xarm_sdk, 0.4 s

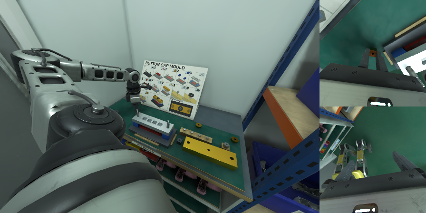R 200 -299 1053, 0 0 -100, 0 -100 0, 110. L 235 561 872, 0 0 -100, -29 -96 0, 19. Base. Head 58 35. Camera 87 75 1250, 43 69 -58, 85 -53 0
right.set_servo_cartesian([199.9, -298.9, 1052.9, -180.0, 0.0, 0.0])
right.set_gripper_position(850)
left.set_servo_cartesian([234.7, 561.1, 872.2, -179.9, 0.3, -17.1])
left.set_gripper_position(147)
base.move(0.0, 0.0, 0.0)
head.move(58.1, 35.3)

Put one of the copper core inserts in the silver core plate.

right.set_servo_cartesian([199.7, -299.3, 1053.0, -180.0, 0.0, 0.0])
left.set_servo_cartesian([242.4, 520.7, 939.2, -179.8, 0.2, -26.0])
left.set_gripper_position(0)
head.move(57.9, 35.3)
